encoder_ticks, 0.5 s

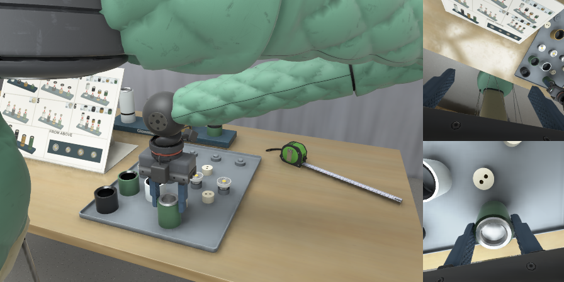R joints 82 56 -117 136 61 -71 96, 470 -210 56, 0 0 -100, -16 -99 0, 51. L joints 108 50 -89 122 -73 97 -107, 618 172 482, 0 0 -100, 0 -100 0, 110. Torso joints 813. Camera -150 -400 511, 89 14 -43, 16 -99 1
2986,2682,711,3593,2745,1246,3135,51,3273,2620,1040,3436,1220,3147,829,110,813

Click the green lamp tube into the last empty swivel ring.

3058,2680,757,3539,2873,1227,3046,40,3273,2620,1040,3435,1220,3147,829,110,813
